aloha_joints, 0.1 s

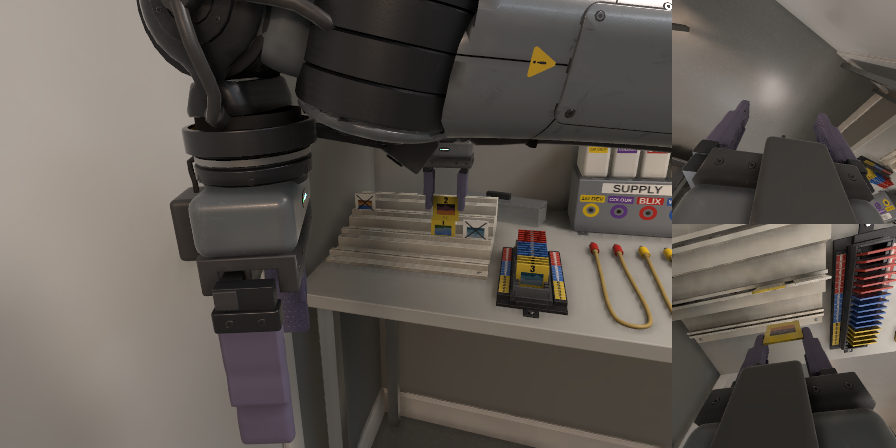R joints 63 71 -108 110 -50 -22 -127, 308 -383 135, 0 0 -100, -93 36 0, 50. L joints 20 -5 1 86 -17 -106 17, 539 199 221, 0 0 -100, 0 -100 0, 94. Torso joints 784. Base. Camera 487 438 397, 4 -94 -34, -100 -2 -6
[0.353, -0.080, 0.018, 1.493, -0.291, -1.858, 0.290, 1.00, 1.097, 1.239, -1.883, 1.918, -0.875, -0.386, -2.213, 0.53, 0.784, 0.000, 0.000, 0.000]

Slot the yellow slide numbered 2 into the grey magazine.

[0.352, -0.080, 0.018, 1.493, -0.291, -1.856, 0.290, 1.00, 1.083, 1.196, -1.933, 2.018, -0.860, -0.486, -2.104, 0.50, 0.785, 0.000, 0.000, 0.000]
